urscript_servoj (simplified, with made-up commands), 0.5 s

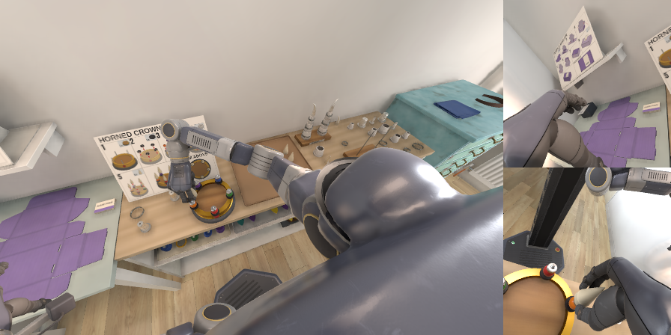R joints 11 61 -56 54 83 -109 -106, 475 -55 146, 0 0 -100, -82 57 0, 20, tips 15 28 124, 24 63 125, 6 63 125, -10 42 56, -22 42 51. L joints -81 29 127 141 22 -66 -44, 400 329 264, 54 17 -83, -79 -24 -56, 96, tips 15 12 123, 21 -106 124, 4 -106 125, -13 -107 122, -28 -104 102. Torso joints 622. Base. Head -37 52. Camera 94 -45 697, 50 -37 -78, -60 -80 0
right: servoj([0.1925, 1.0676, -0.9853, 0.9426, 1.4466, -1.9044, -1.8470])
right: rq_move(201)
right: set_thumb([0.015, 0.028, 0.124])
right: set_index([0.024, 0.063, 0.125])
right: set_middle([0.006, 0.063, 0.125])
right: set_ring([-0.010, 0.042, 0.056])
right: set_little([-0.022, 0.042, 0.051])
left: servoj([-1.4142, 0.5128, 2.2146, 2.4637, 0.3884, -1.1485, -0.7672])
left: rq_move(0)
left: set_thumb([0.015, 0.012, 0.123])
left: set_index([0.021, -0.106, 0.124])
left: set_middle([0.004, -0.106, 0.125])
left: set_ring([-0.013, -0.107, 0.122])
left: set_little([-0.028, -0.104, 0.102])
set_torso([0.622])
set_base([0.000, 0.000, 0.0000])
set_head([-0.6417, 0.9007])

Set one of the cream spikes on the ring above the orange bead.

right: servoj([0.1299, 1.0850, -1.0244, 0.8817, 1.4652, -1.8779, -1.9099])
right: rq_move(240)
right: set_thumb([0.016, 0.044, 0.120])
right: set_index([0.023, 0.054, 0.122])
right: set_middle([0.006, 0.056, 0.122])
right: set_ring([-0.010, 0.043, 0.055])
right: set_little([-0.022, 0.042, 0.050])
left: servoj([-1.4110, 0.5092, 2.2098, 2.4657, 0.3863, -1.1528, -0.7620])
set_torso([0.621])
set_base([0.000, 0.000, -0.0001])
